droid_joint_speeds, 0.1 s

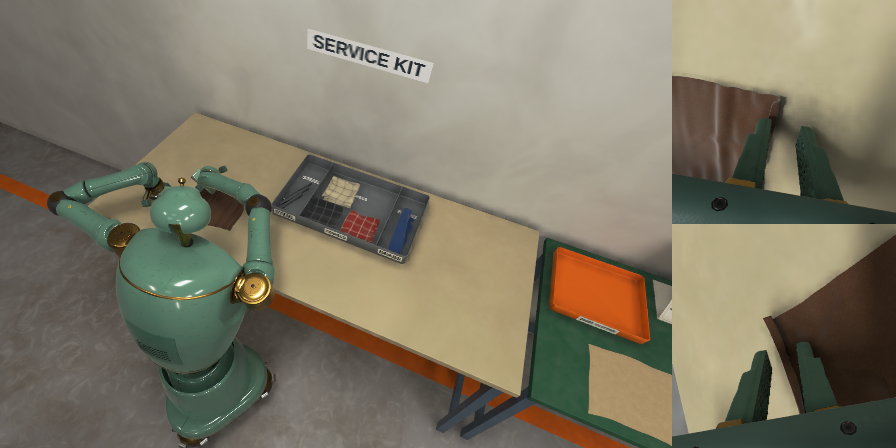R joints 120 -20 -106 60 102 -47 -72, 581 278 26, 36 55 -75, -2 -80 -60, 24. L joints 112 87 -84 134 134 -97 76, 413 302 30, 10 -29 -95, 3 96 -28, 24. Torso joints 149. Base. Camera -350 -620 1287, 60 17 -78, 36 -93 7

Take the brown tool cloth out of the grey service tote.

[0.22, -0.01, -0.01, -0.02, 0.31, -0.05, -0.09, 0.77, 0.18, -0.09, 0.14, -0.09, 0.36, -0.47, 0.28, 0.78, 0.006, 0.000, 0.000, 0.00]
